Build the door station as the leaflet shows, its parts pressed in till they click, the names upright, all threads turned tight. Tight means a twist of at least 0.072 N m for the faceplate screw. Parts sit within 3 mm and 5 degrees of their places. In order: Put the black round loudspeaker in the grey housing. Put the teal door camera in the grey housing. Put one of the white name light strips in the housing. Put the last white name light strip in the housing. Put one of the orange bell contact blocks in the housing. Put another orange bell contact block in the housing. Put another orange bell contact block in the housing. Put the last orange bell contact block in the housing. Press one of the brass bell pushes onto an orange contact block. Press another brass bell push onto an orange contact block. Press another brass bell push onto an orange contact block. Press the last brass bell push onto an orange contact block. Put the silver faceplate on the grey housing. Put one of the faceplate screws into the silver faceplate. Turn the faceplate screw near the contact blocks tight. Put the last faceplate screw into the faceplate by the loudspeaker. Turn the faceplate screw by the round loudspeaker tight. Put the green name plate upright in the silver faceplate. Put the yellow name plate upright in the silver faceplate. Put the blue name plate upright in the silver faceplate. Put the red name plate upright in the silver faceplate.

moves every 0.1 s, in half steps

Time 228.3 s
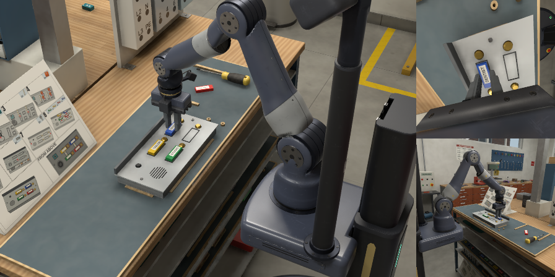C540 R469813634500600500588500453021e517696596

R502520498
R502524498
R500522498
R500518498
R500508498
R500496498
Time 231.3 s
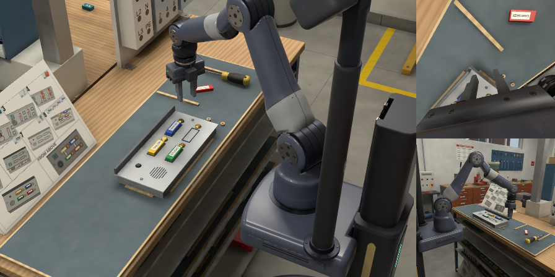C540 R480804662500600499582500557037e524698607

R526500564502428500500
R524502562502430500500
R524504562500430500500
R524506562500430500500
R524510562502430500500
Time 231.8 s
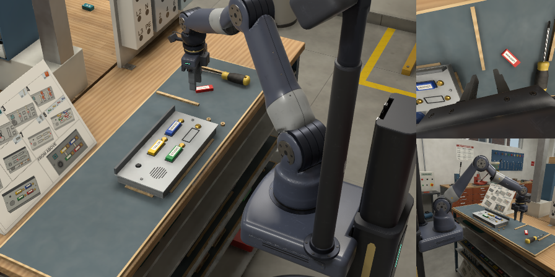C540 R487806680500600500528500596037e525705617

R524514560502430500500
R524524558500438500500
R523534554500456500500
R517540543500474500500
R510540525502488500500
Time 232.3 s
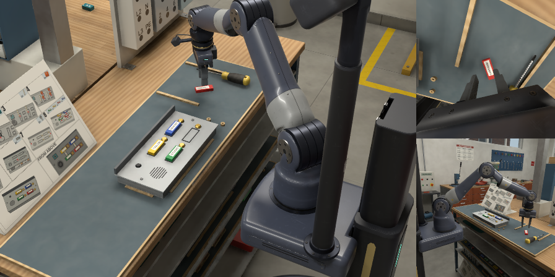C540 R493813695500600499481501598037e525715628

R505528508
R502512500
hold
hold
hold
R500506500
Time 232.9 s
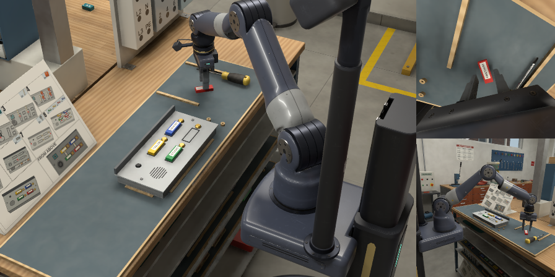C540 R493817696500600500479500598037e525717630

R500516500
R500520500
R500516498
R502508498
R502502498
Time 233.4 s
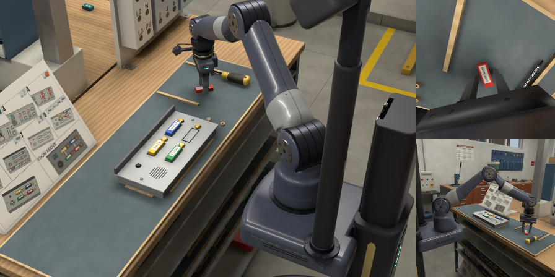C540 R493822697500600500479500598037e524719631

hold
hold
R500498498500500502463
hold
R502498500500500500500
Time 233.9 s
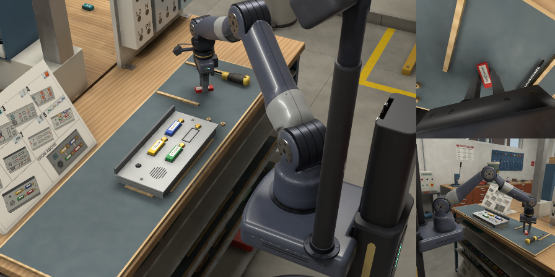C540 R493822697500600500479500598021e525719631

hold
hold
hold
R500494496
R500478492500506500500
R499460482500516500500
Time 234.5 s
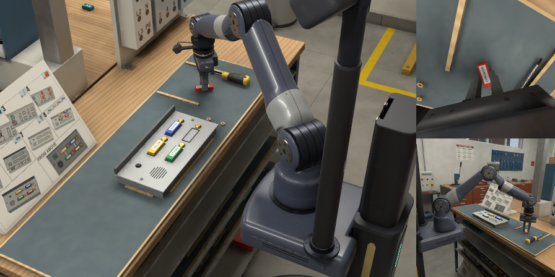C540 R493819696500600500483500598021e525718630

R496452462500536500500
R492456441500556500500
R490464429500568500500
R491474425498572500500
R491484423498574500500
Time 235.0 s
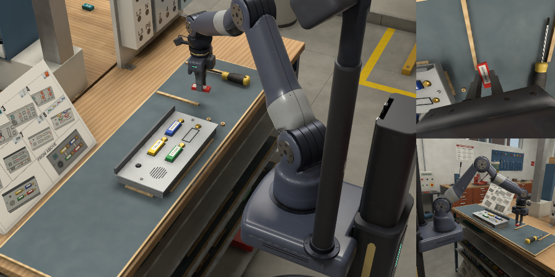C540 R490809679500600500539500592021e526705619

R489490423498576500500
R489492425500576500500
R491494423500576500500
R491498423500576500500
R489500423498576500500
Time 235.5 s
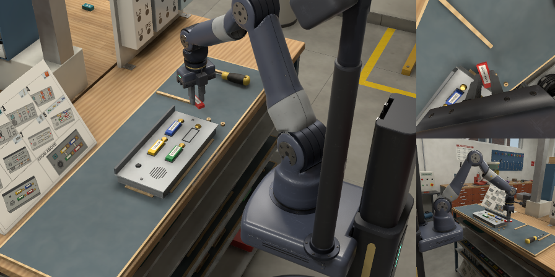C540 R487808658500600500590500543021e526696606

R489498423498576500500
R491498423500578500500
R491498423500578500500
R491500423500576500500
R491500425500570502500
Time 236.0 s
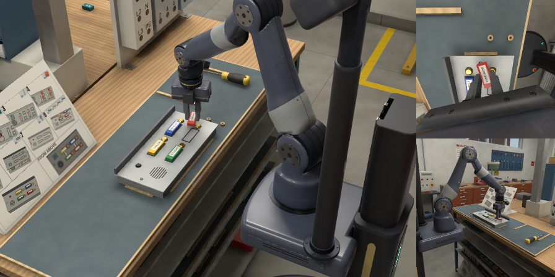C540 R484808637500600501596500473021e527691595

R490500429498560502500
R493506445498538500500
R496512466
R497510484
hold
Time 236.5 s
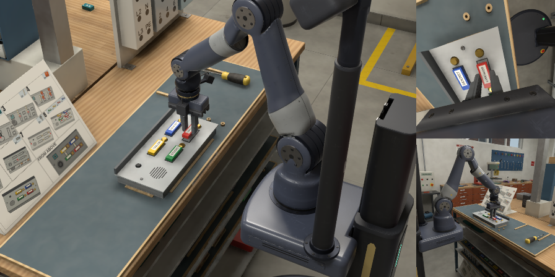C540 R482810627500600500588500452021e527689590

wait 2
R502500500
R504504500
R504510500
R502516502
R500518502
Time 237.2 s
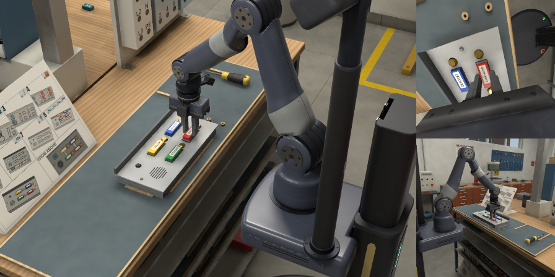C540 R483812627500600500588500452021e525690591

R500518500
R500520500
R500520500
hold
R500518500
R500506500
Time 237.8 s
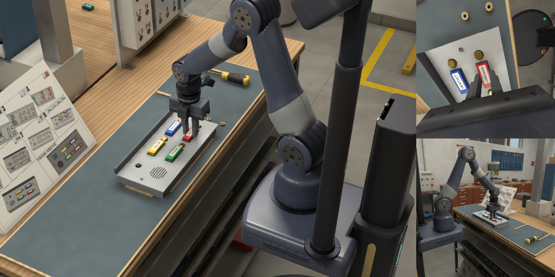C540 R483813627500600500588500452021e525690591

R500494500
R500492498
hold
hold
R500492500500500502524
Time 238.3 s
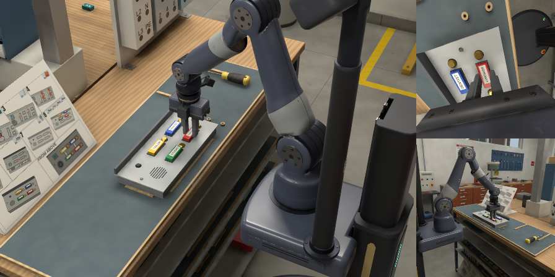C540 R483813627500600500588500452021e525690591

hold
hold
hold
hold
hold
R502498498
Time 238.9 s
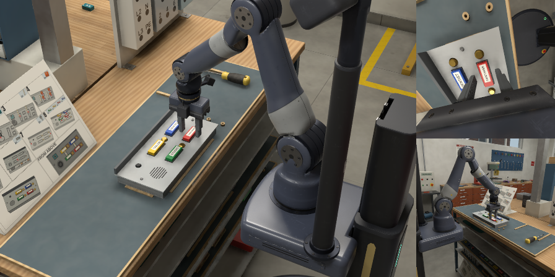C540 R483812627499600500588501452045e526690591

hold
R502490500
R502474500
R506452498
R510434495
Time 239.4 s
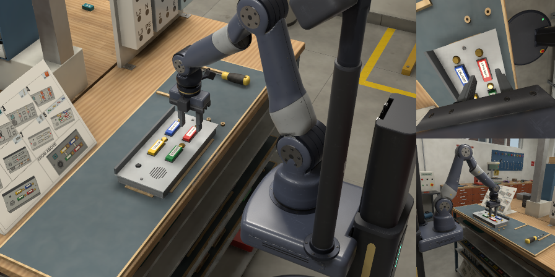C540 R483804626499600500588501452045e529688588

R523424487
R537424480
R550436473
R558456470
R558474470
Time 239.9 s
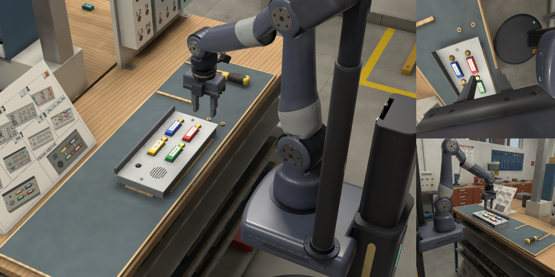C540 R495788620499600500588501452045e546681574

R546488475
R527496486
R512500495
hold
hold
hold
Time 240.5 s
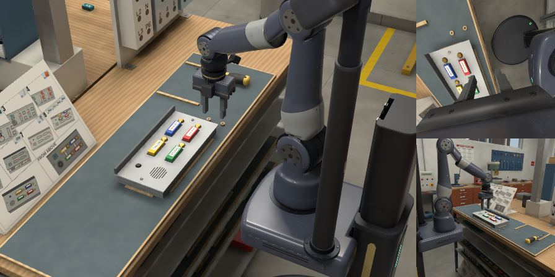C540 R500787617499600500588501452045e552680569

hold
hold
R500500502
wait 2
R500500500
hold
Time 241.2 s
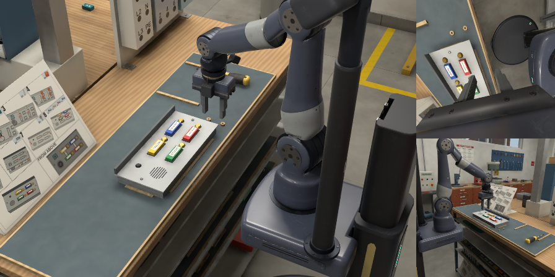C540 R500787617499600500588501452045e551680570

hold
hold
hold
hold
hold
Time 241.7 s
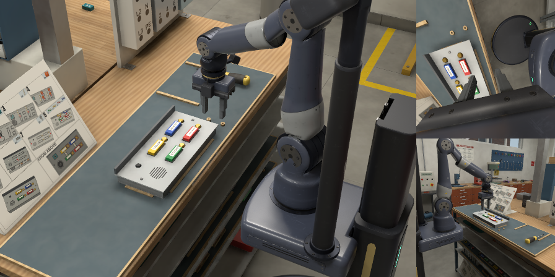C540 R500787617499600500588501452045e551680570

done
